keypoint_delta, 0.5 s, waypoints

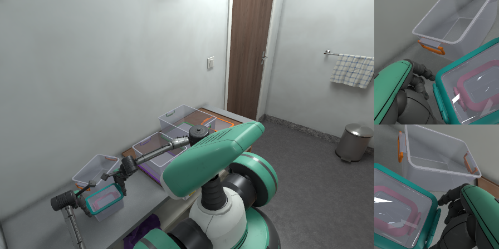R -375 776 679, -12 99 -10, -63 0 77, 60, tips 14 -4 125, 15 97 126, 6 43 74, -10 40 66, -21 39 60. L -504 780 576, 13 99 10, 64 0 -77, 59, tips 15 4 125, 15 -97 125, 6 -44 74, -9 -40 66, -21 -39 60. Base. Camera 866, -3 54 84, 100 6 0

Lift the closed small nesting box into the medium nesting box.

R500500500482501522518500478t501518501i500481502m501500495r500500495l501501495 L500500500490500511509500489t500489500i500514500m500500499l501500499 B500500500
